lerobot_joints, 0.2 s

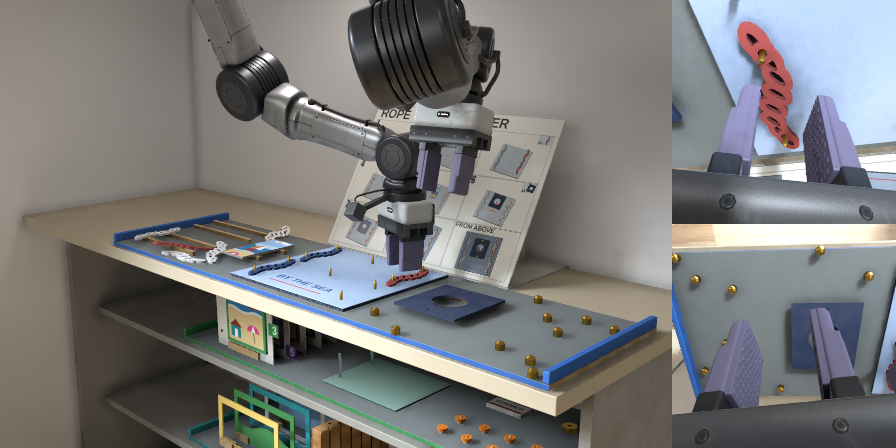R joints -39 33 -10 140 24 -107 22, 106 -283 217, -26 -5 -97, -17 99 0, 36. L joints 23 3 -86 77 24 -77 60, 255 -85 45, 0 -1 -100, 34 94 -1, 33. Torso joints 685. Base. Camera -747 -977 415, 67 71 -22, 72 -69 0
{"right_j1.pos": -38.8, "right_j2.pos": 33.3, "right_j3.pos": -10.4, "right_j4.pos": 139.8, "right_j5.pos": 23.6, "right_j6.pos": -107.0, "right_j7.pos": 22.4, "right_grip.pos": 38, "left_j1.pos": 22.8, "left_j2.pos": 2.7, "left_j3.pos": -85.7, "left_j4.pos": 77.0, "left_j5.pos": 23.6, "left_j6.pos": -76.8, "left_j7.pos": 59.9, "left_grip.pos": 35, "t1.pos": 685.4, "forward.pos": 0.0, "left.pos": 0.0, "turn_left.pos": 0.0}

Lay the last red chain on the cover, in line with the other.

{"right_j1.pos": -38.8, "right_j2.pos": 33.2, "right_j3.pos": -10.4, "right_j4.pos": 139.8, "right_j5.pos": 23.5, "right_j6.pos": -107.1, "right_j7.pos": 22.4, "right_grip.pos": 38, "left_j1.pos": 22.4, "left_j2.pos": 10.4, "left_j3.pos": -87.0, "left_j4.pos": 87.5, "left_j5.pos": 24.1, "left_j6.pos": -78.9, "left_j7.pos": 60.7, "left_grip.pos": 35, "t1.pos": 684.9, "forward.pos": 0.0, "left.pos": -0.1, "turn_left.pos": 0.0}
